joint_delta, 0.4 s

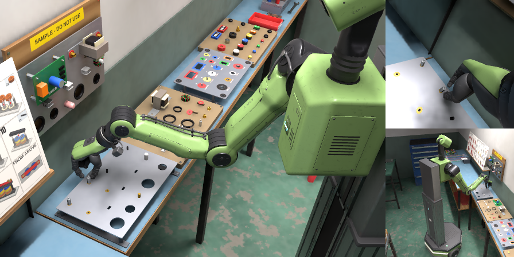R joints 25 3 88 -76 4, 617 -184 37, 0 0 -100, 100 -8 0, 6, tips 15 32 125, 16 62 126, 6 44 75, -10 40 66. Torso joints 721. Base. Camera 443 779 1011, -9 -77 -63, -100 6 8

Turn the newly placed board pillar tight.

R478476536489462499t501501500i499499499m500500499r500500500 B500500500
